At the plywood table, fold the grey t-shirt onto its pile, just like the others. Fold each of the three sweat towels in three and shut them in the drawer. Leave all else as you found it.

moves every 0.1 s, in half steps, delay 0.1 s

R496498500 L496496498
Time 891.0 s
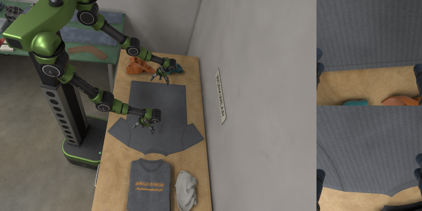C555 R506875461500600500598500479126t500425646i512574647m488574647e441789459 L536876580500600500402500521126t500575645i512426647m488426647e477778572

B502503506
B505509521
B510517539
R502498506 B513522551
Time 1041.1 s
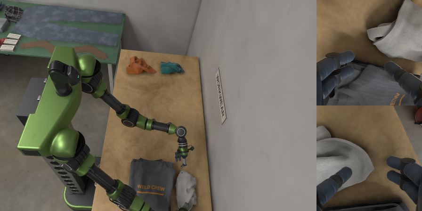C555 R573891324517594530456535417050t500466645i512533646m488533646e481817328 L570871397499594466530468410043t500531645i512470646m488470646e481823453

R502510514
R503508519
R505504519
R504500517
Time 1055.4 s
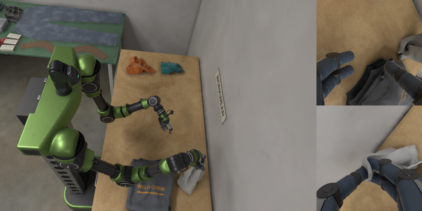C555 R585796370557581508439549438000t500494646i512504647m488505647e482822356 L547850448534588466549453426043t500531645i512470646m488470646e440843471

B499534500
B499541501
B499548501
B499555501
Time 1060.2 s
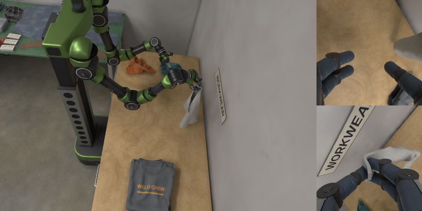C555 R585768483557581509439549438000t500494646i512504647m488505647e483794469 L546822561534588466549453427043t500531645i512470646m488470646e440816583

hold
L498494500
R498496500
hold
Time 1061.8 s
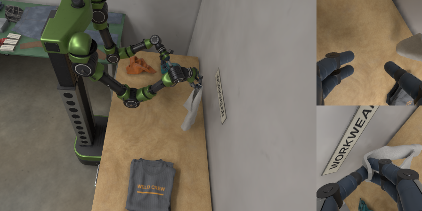C555 R585764483557581509439549438000t500494646i512504647m488505647e482789469 L546818561534588466549453427043t500531645i512470646m488470646e439810583

hold
hold
hold
hold
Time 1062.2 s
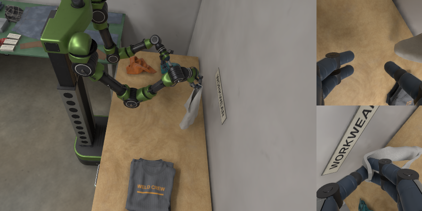C555 R585764483557581509439549438000t500494646i512504647m488505647e482789469 L546818561534588466549453427043t500531645i512470646m488470646e439810583

hold
hold
hold
hold
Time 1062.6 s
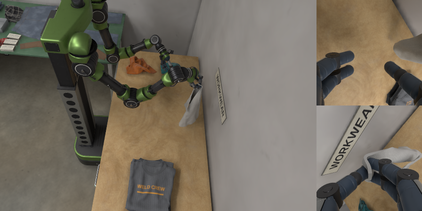C555 R585764483557581509439549438000t500494646i512504647m488505647e482789469 L546818561534588466549453427043t500531645i512470646m488470646e439810583

hold
hold
hold
hold
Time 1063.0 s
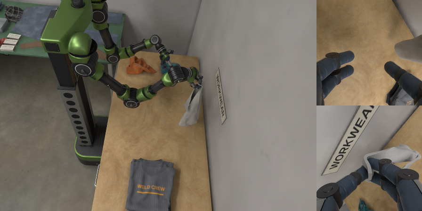C555 R585764483557581509439549438000t500494646i512504647m488505647e482789469 L546818561534588466549453427043t500531645i512470646m488470646e439810583

hold
hold
hold
hold
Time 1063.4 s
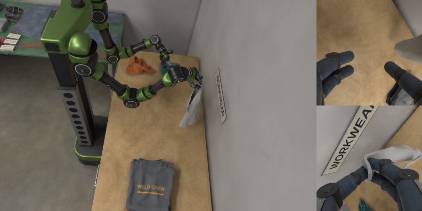C555 R585764483557581509439549438000t500494646i512504647m488505647e482789469 L546818561534588466549453427043t500531645i512470646m488470646e439810583

hold
hold
hold
hold
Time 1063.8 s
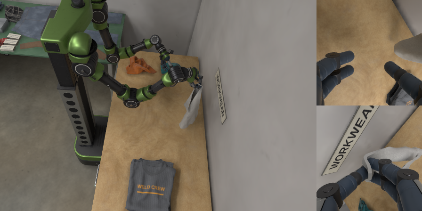C555 R585764483557581509439549438000t500494646i512504647m488505647e482789469 L546818561534588466549453427043t500531645i512470646m488470646e439810583

hold
hold
hold
hold
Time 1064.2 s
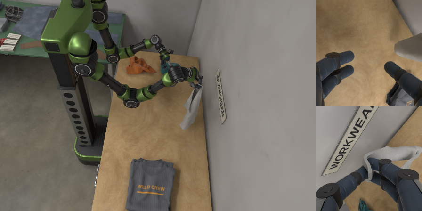C555 R585764483557581509439549438000t500494646i512504647m488505647e482789469 L546818561534588466549453427043t500531645i512470646m488470646e439810583

hold
hold
hold
hold
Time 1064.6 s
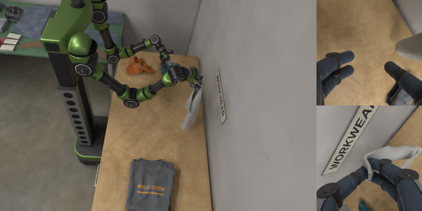C555 R585764483557581509439549438000t500494646i512504647m488505647e482789469 L546818561534588466549453427043t500531645i512470646m488470646e439810583

R496498501 L496498499500502498500t500499500i500501500m500501500
L492500499503502496500t500494499i500505499m500504499
R493500505 L486500498505506493500t500498500i500502500m500502500
R491502509 L480502497508510489500t500494499i500505499m500505499
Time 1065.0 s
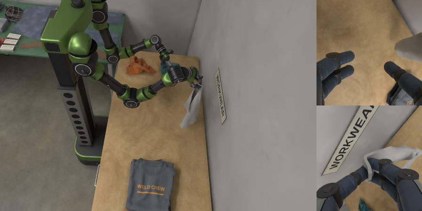C555 R585764483557581509439549438000t500494646i512504647m488505647e482789469 L546818561534588466548453426041t500529645i512472646m488471646e439810583

R486504512 L473504494510514485500t500502501i500499501m500499501
R484504514502500498500 L465506490513516480500
R481506517 L459506487516520476500m500498501
R479508519502498498500 L456508485521522473500i500499500
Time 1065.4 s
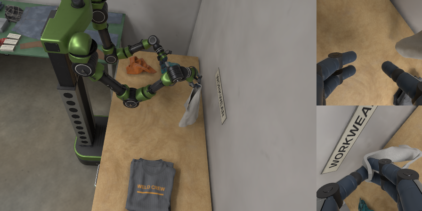C555 R583765485557581509439549438000t500494646i512504647m488505647e481791470 L543819560538587469540454421038t500528645i512473647m488473646e434811582

R478508521 L454508483522522473500
R478510521502498498500 L453510478525522472500
R478510521 L453512476526520474500
R476508523503500496500 L456512473526520474500
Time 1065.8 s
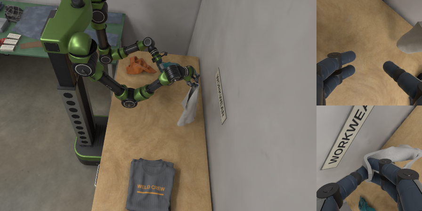C555 R581766488558581510440551438000t500494646i512504647m488505647e478793471 L536820558548584474523459412040t500529646i512472647m488472647e425812581

R476508523 L458512473528518474500
R476510523502498498500 L460512471528518474500
R478508521502498498500 L462512470530516474500
R478510521 L467514468528514476500
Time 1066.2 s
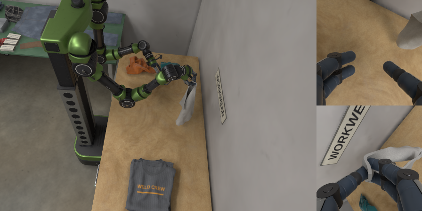C555 R577768492559580511441552438000t500494646i512504647m488505647e475795472 L530822554558580481508472404040t500529646i512472647m488472647e414812580

R478510521 L469514465530512476500
R478508523502500498500 L473514465528510476500
R478508523 L477514464528508476500
R478508523503498496500 L480516462528508478500
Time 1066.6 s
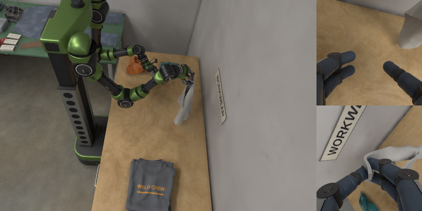C555 R574770495559580512442553438000t500494646i512504647m488505647e471797473 L525824548567574490499488401040t500529646i512472647m488472647e406811583

R478508521 L484518463528506478500
R478510521 L490516462528504478500
R478510521502498498500 L492518460528502478500
R478508521 L495516457528500478500
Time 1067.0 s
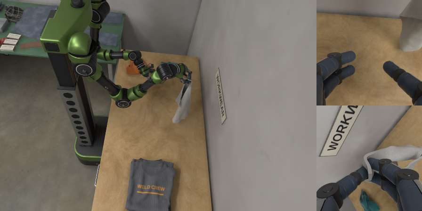C555 R571771499560579514443554438000t500494646i512504647m488505647e468799475 L523827543575566499495504400040t500529646i512472647m488472647e402810587

R476508521 L495518453528500478500
R476510523502500498500 L496518451528498478500
R478510523 L496518447528498478500
R478510523503498496500 L497518445530498478500
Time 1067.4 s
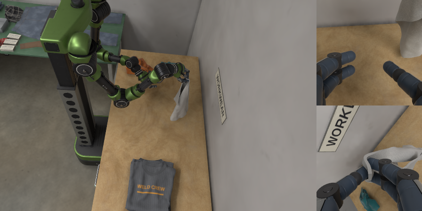C555 R568773502561578515444555439000t500494646i512504647m488505647e464801476 L523830536582556509497520402040t500529646i512472647m488472647e404810591

R478508521 L495520441529496480500
R478508521 L496520439530496478500
R478508521 L496520435530494478500
R476510521502500498500 L497522433532494479500
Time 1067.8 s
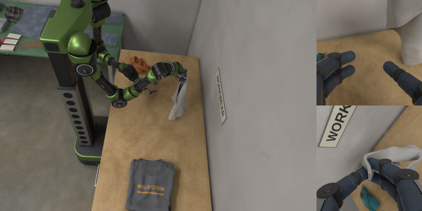C555 R565775506562577516445557439000t500494646i512504647m488505647e461803476 L523833527588544519502537407040t500529646i512472647m488472647e410811591

R476508521 L497522431532492479500
R476510523503498496500 L497522429532492479500
R478510521 L498522425530490476500
R478510521 L496524422530490476500
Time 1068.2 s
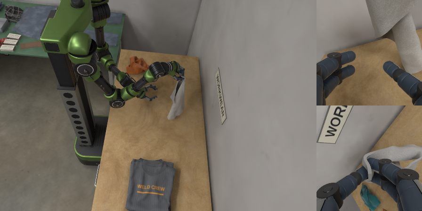C555 R561776509562576517446558439000t500494646i512504647m488505647e457805477 L523837516591529529511552415040t500529646i512472647m488472647e419812584

R478508521502500498500 L496524420530490476500
R478508523 L496524422530488476500
R480508521502498498500 L498522427528488478500
R481508519 L497520433524490479500
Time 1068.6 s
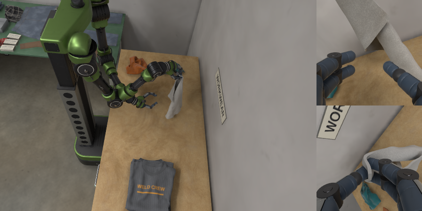C555 R558778513563575518447559439000t500494646i512504647m488505647e453806478 L523840504592510538524563426040t500529646i512472647m488472647e427811571

R483506516502498498500 L497516443519492483500
R486504514 L497514453514494486500
R490502511 L497510467512496490500
R493502509 L497506479
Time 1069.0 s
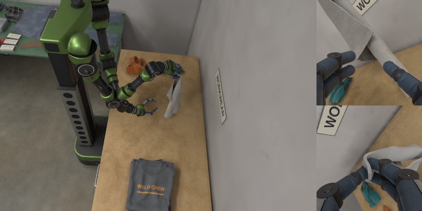C555 R556780515563575519448560440000t500494646i512504647m488505647e450807478 L523843494590495544535569436040t500529646i512472647m488472647e433808556

L498502489
hold
R495498503 L498498500500498500500
hold
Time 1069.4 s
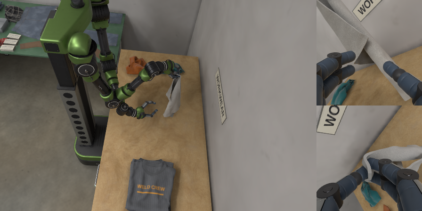C555 R555780516563575520448560440000t500494646i512504647m488505647e450807478 L523844491589492544537570439040t500529646i512472647m488472647e434807552

hold
hold
hold
hold
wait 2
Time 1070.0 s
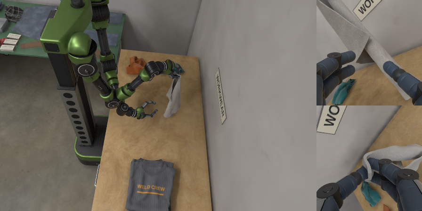C555 R555780516563575520448560440000t500494646i512504647m488505647e449807478 L523844491589492545537570439040t500529646i512472647m488472647e434806551

R498498502
hold
hold
L500500502i500499500
L504498503498498498500t500502500i500498500m500498500
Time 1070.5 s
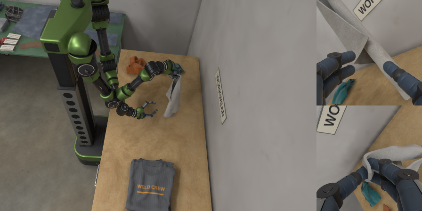C555 R555780516563575520448560440000t500494646i512504647m488505647e450807478 L523844491589492545537570439040t500529646i512472647m488472647e434806551

L507496505497496493500
L517492509492492489500
L524490512490490484500
L532488515487488480500
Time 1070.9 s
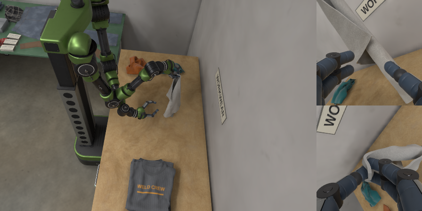C555 R555780516563575520448560440000t500494646i512504647m488505647e450807478 L525844492587490548542567439043t500531646i512471647m488470647e435806550

L536488518487488478500
L537488520489488478500
L537486520491490480500
L537486520493492483500
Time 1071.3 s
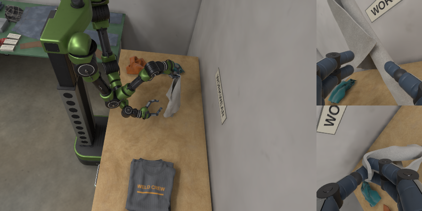C555 R555780516563575520448560440000t500494646i512504647m488505647e450807478 L531842495582483554553558438043t500531646i512470647m488470647e439803545

L535488522494494485500
L535488522496496489500
L535488524497496493500
L535486524
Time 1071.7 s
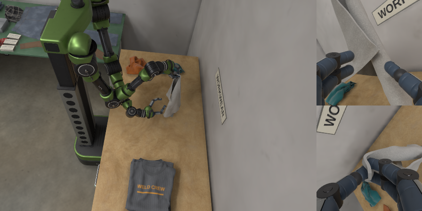C555 R555780516563575520448560440000t500494646i512504647m488505647e449807478 L537840498579478558560551438043t500531646i512470647m488470647e444801542

L534486526
L534488528
L534488528
L532488527
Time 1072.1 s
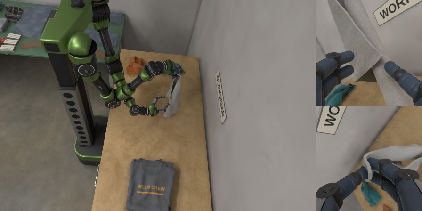C555 R555780516563575520448560440000t500494646i512504647m488505647e449807478 L543838502578478559561550438043t500531646i512470647m488470647e446801543

L530488527
L523492522
L515494519
hold
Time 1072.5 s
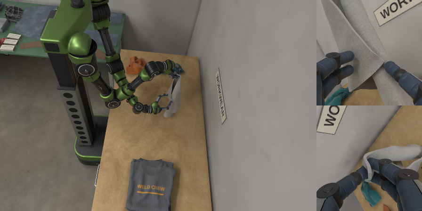C555 R555780516563575520448560440000t500494646i512504647m488505647e449807478 L547837506578478559561550438043t500531646i512470647m488470647e447802546

L503496507
hold
hold
hold
hold
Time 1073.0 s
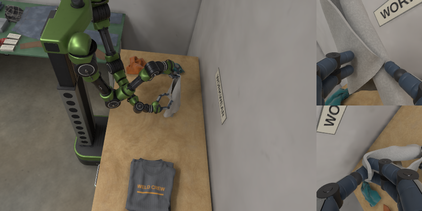C555 R555780516563575520448560440000t500494646i512504647m488505647e449807478 L548836507578478559561550438043t500531646i512470647m488470647e447802547

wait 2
Lt500506500i500493500m500493500
Lt500512500i500488500m500488500
hold
Li500493500
hold
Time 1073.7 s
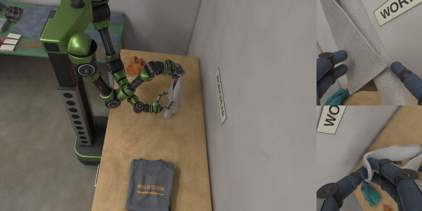C555 R555780516563575520448560440000t500494646i512504647m488505647e449807478 L548836507578478559561550438064t500541646i512460647m488460647e447802547

hold
hold
hold
hold
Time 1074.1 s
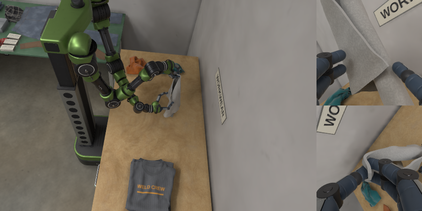C555 R555780516563575520448560440000t500494646i512504647m488505647e449807478 L548836507578478559561550438067t500543646i512459647m488459647e447802547

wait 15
L500498502t500497500i500503500m500503500
L502498502t500495500i500505500m500505500
L506498503t500495500
L506498503t500495500i500505500m500505500
Lt500495500i500505500m500505500
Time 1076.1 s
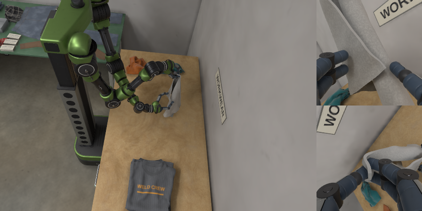C555 R555780516563575520448560440000t500494646i512504647m488505647e449807478 L549836507578478559561550438058t500538646i512463647m488463647e447802547

Lt500495500i500505500m500505500
Lt500495500i500505500m500505500
Lt500495500i500505500m500505500
Lt500495500i500505500m500506500
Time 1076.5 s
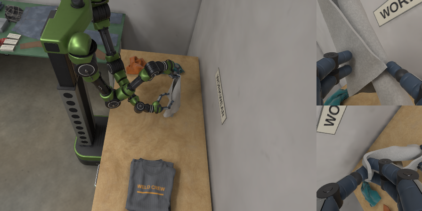C555 R555780516563575520448560440000t500494646i512504647m488505647e449807478 L550836507578478559561550438047t500532646i512468647m488468647e448802547

Lt500495500i500505500m500506500
Lt500495500i500506500m500506500
Lt500495500i500506500m500506500
Lt500495500i500506500m500506500
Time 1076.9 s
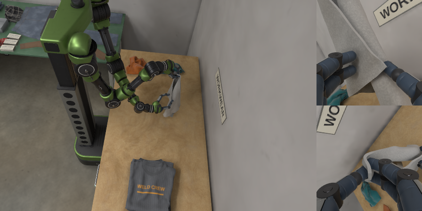C555 R555780516563575520448560440000t500494646i512504647m488505647e449807478 L550836507578478559561550438035t500526646i512474647m488475647e448802547

Lt500495500i500506500m500506500
Lt500495500i500506500m500506500
Lt500495500i500506500m500506500
L496498501t500495500i500506500m500506500
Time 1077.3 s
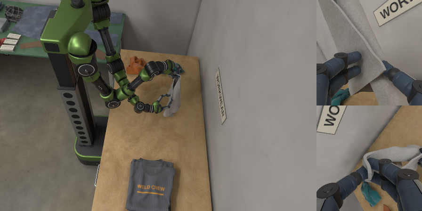C555 R555780516563575520448560440000t500494646i512504647m488505647e449807478 L550836507578478559561550438022t500520646i512481647m488482647e448802547

Lt500495500i500506500m500506500
L494498501t500495500i500506500m500506500
Lt500495500i500506500m500506500
L494498501t500495500i500506500m500506500
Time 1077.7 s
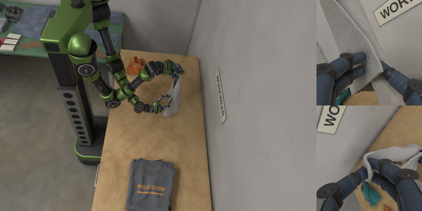C555 R555780516563575520448560440000t500494646i512504647m488505647e449807478 L549836507578478559561550438009t500514646i512488647m488489647e447802547

Lt500495500i500506500m500506500
Lt500495500i500506500m500506500
Lt500494499i500507499m500507499
Lt500495499i500508499m500507499
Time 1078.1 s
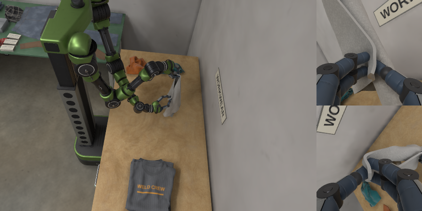C555 R555780516563575520448560440000t500494646i512504647m488505647e449807478 L549836507578478559561550438001t500511647i512493648m488493648e447802547

Lt500487494i500511495m500511495
Lt500476487i500519490m500519490
Lt500468480i500525485m500526485
Lt500469481
Lm500525486
hold
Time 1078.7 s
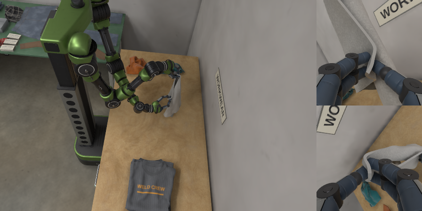C555 R555780516563575520448560440000t500494646i512504647m488505647e449807478 L549836507578478559561550438000t500510646i512494648m488495648e447802547

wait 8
L496498501
R498498500 L493498503498502500500
R500496498500500498500 L489496504498504502500
R501496496 L487496508497504506500
R503494494500502498500 L482492511495506507500
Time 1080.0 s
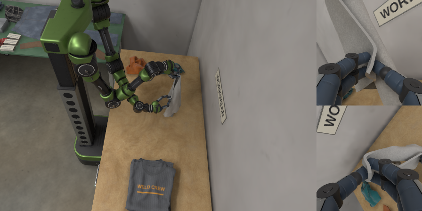C555 R556780516564575520448560440000t500494646i512504647m488505647e449807478 L548836507579479558560550437000t500510646i512494648m488495648e446803548

R504494490500502498500 L477490515494506509500
R506492489502502498500 L475488518492508511500
R508492487503502496500 L472484522492510511500
R508492485 L474480524490512513500
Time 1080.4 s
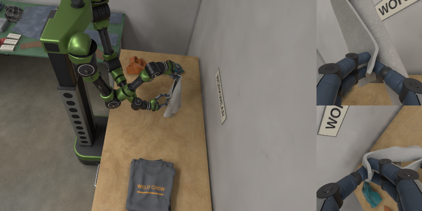C555 R557779514564574520448561440000t500494646i512504647m488505647e450807477 L545835509582485556555551434000t500510646i512494648m488495648e441806554

R510492485503502496500 L477478529492512513500
R510490485503502496500 L483476532492512513500
R510490485 L486474534492512513500
R510490485503504496500 L494474536492512513500
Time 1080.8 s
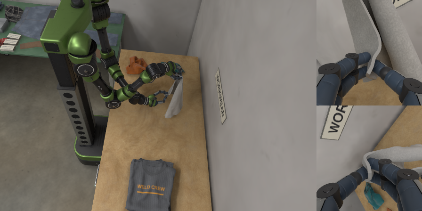C555 R559778512566573520448563442000t500494646i512504647m488505647e451807477 L542832513586494550546551428000t500510646i512494648m488495648e434810564

R512492486 L500472536492514513500
R512492486 L506472541492514513500t500473483
R512490486502502498500 L511470544492514513500
R512490486503502496500 L514468551494514513500
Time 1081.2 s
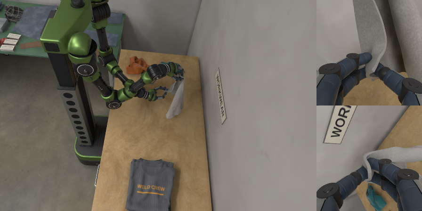C555 R561777509567572520448564443000t500494646i512504647m488505647e452807476 L542828519590503544536551422000t500507645i512495647m488497647e429811572

R512490486503502496500 L516464555494514513500
R514492486503504496500 L515460557494514511500
R514490486 L517458559494514511500
R514490486505504497500 L517456559494514511500
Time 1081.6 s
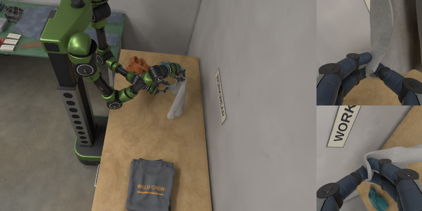C555 R564776507568570520448566445000t500494646i512504647m488505647e453806476 L545823528592512536526551418000t500508645i512495647m488497647e424812578

R514490486 L519454560494514511500
R514490486505502497500 L519452556494514511500i500523487
R516490488 L520450552496514510500
R516490488503502496500 L523446546496514510500
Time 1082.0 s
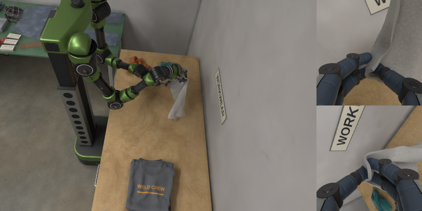C555 R567774505570569521449568447000t500494646i512504647m488505647e455806475 L549816537594519529516549414000t500507645i512496647m488498647e421812581

R516490486503504496500 L527442545496514510500
R516490486 L535436544496516510500
R516490486504504499500 L542432543496516510500
R518490489504502499500 L546430544496516510500
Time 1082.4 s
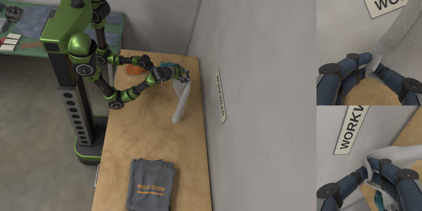C555 R570773502571568520449569449000t500494646i512504647m488505647e457805474 L554807544595525520506548413000t500507645i512495647m488498647e423812580

R518490489505502497500 L550426540496516510500
R518490489503502496500 L553424539496516510500
R518490489503504496500 L554424533498516510500
R520490489 L552428527498514510500
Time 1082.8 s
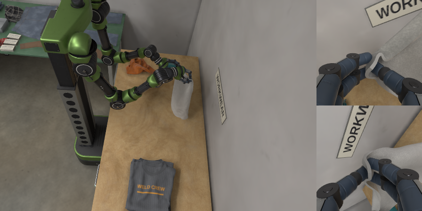C555 R573772501572566521449571451000t500494646i512504647m488505647e459804474 L562796550595530511496546411000t500507645i512495647m488498647e434811577

R520488489505504497500 L549432520498516510500
R522488489 L546436515499516508500
R522488489505504497500 L543438509499516508500
R522490489 L542444505499516508500
